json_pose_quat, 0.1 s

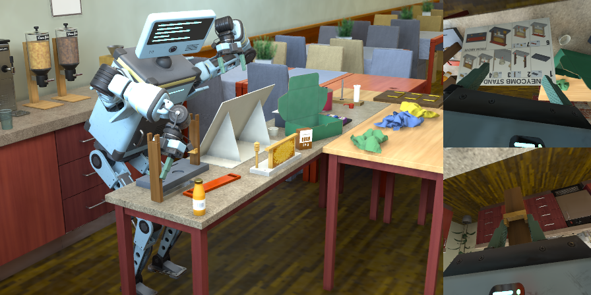R 579 -558 151, 0 -61 -79, 100 0 0, 41. L 330 266 352, 31 -11 -94, 32 95 0, 110. Base. Camera 1748 -1840 791, -55 78 -31, 82 57 -1
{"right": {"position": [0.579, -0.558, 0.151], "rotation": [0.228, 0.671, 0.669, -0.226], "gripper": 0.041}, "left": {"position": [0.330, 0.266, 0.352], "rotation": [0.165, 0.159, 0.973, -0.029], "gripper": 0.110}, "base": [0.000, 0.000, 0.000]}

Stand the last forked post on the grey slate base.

{"right": {"position": [0.579, -0.558, 0.152], "rotation": [0.229, 0.671, 0.668, -0.226], "gripper": 0.031}, "left": {"rotation": [0.166, 0.159, 0.973, -0.029]}, "base": [-0.029, 0.030, 0.005]}
